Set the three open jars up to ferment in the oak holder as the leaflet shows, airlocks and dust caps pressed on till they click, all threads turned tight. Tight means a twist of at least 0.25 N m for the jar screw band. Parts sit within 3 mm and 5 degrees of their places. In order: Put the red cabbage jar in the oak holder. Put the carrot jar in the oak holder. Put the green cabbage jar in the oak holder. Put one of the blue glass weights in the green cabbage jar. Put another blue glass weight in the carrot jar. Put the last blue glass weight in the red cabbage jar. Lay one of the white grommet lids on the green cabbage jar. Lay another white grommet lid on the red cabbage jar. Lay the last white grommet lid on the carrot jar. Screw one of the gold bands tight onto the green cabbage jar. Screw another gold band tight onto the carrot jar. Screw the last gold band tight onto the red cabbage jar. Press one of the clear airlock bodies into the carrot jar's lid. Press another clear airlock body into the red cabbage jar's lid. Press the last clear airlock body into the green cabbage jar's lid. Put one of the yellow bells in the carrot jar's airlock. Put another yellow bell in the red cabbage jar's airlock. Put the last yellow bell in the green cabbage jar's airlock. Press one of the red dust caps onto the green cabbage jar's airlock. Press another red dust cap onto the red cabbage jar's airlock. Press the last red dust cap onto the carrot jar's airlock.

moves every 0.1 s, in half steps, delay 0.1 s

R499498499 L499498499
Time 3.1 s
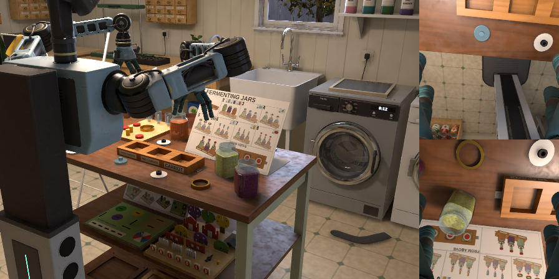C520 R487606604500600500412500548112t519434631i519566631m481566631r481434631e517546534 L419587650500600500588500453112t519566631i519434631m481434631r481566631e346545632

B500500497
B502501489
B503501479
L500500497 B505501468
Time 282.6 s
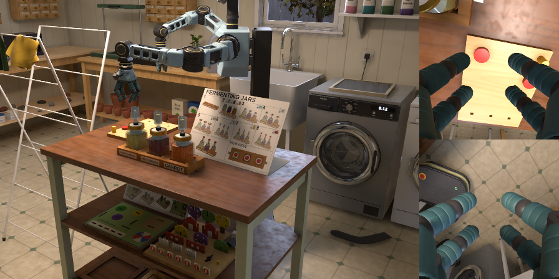C520 R428615870500600500467500594022t519481631i519519631m481519631r481481631e491539910 L408619702499600500409499540034t519525631i519475631m481475631r481525631e483572686

L423556587499526504500
L427566583499524504500
L433576577499522501500
L443584565497518503500
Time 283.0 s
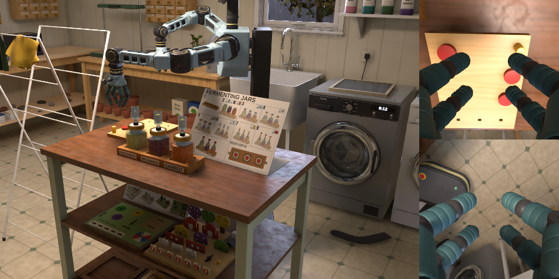C520 R428615870500600500467500594022t519481631i519519631m481519631r481481631e491539910 L393629717499600500416499555034t519525631i519475631m481475631r481525631e469576700

L457586548499512504500
L474576528499506504500
L489558514
L499536504
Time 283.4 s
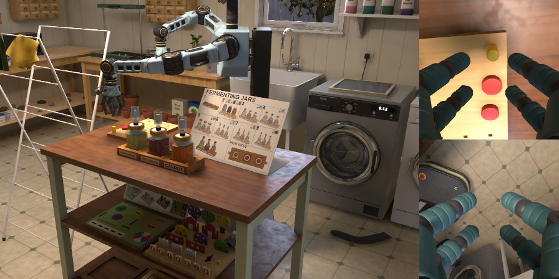C520 R428615871500600500467500594022t519481631i519519631m481519631r481481631e491539910 L384643727499600500421500562034t519525631i519475631m481475631r481525631e461581714

hold
hold
L503500497
hold
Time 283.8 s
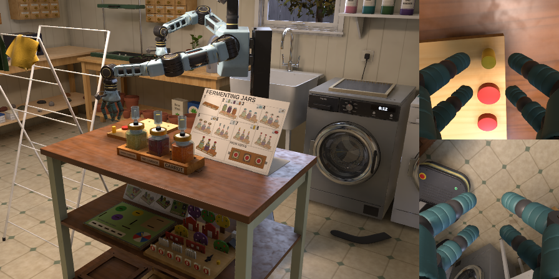C520 R428615871500600500467500594022t519481631i519519631m481519631r481481631e491539910 L384648728498600499422499562034t519525631i519475631m481475631r481525631e460582716

hold
L510508510501500499500
L517522517
L522542523
L522556520500500497500t500494500i500506500m500505500r500494500
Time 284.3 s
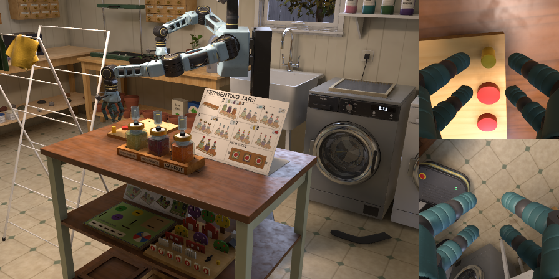C520 R428615871500600500467500594022t519481631i519519631m481519631r481481631e491539910 L385650729498600500421499562034t519525631i519475631m481475631r481525631e461583716

L515552516t500498500i500502500m500501500r500498500
L510542507501500499500t500495499i500507499m500507499r500493499
L504522501t500495500i500505500m500504500r500495500
hold
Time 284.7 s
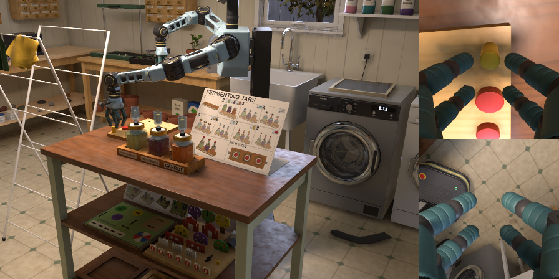C520 R428615871500600500467500594022t519481631i519519631m481519631r481481631e491539910 L387659732500600500422500562027t519521631i519478631m481478631r481521631e461587717

L503500500t500496501i500504501m500503501r500496501
Lt500497500i500504500m500503501r500496500
Lm500504501
L503496500t500496498i500505498m500503498r500496498
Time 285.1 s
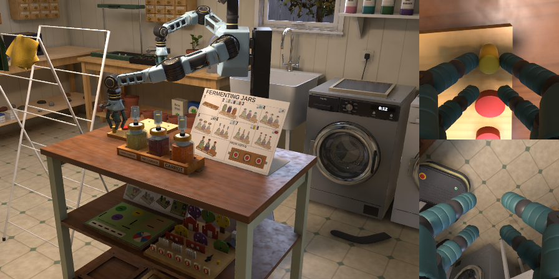C520 R428615871500600500467500594022t519481631i519519631m481519631r481481631e491539910 L387660732500600500421500562017t519516632i519483631m481483631r481516631e461588718

L503484500t500493497i500509496m500507496r500492496
L504466499t500492497i500511495m500508496r500491496
L510436490i500512495m500507497r500492497
L520412478i500512495
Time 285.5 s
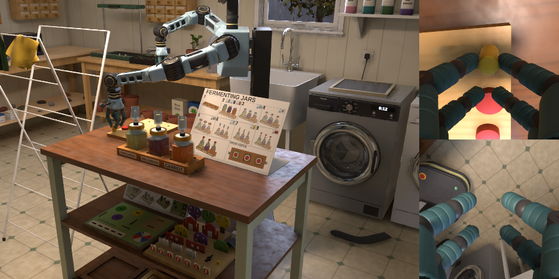C520 R428615871500600500467500594022t519481631i519519631m481519631r481481631e491539910 L387658732500600500421500562014t519515631i519484631m481489628r481509628e461587717

L531396461m500503499
L543394447
L551398433
L557406424
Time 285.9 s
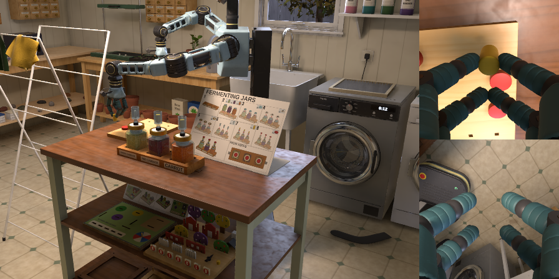C520 R428615871500600500467500594022t519481631i519519631m481519631r481481631e491539910 L391642726499600500421499562014t519515631i519484630m481492627r481506627e466581705

L561414417
L564420414
L567426411
L569430407
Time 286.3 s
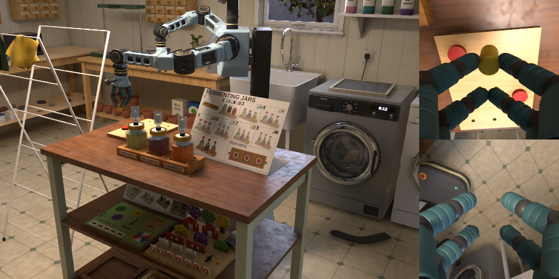C520 R428615870500600500467500594022t519481631i519519631m481519631r481481631e491539910 L401626712498600500421499562014t519515631i519484630m481492627r481506627e476575692

L570432406
L571436404
L571440404501500496500
L570444406
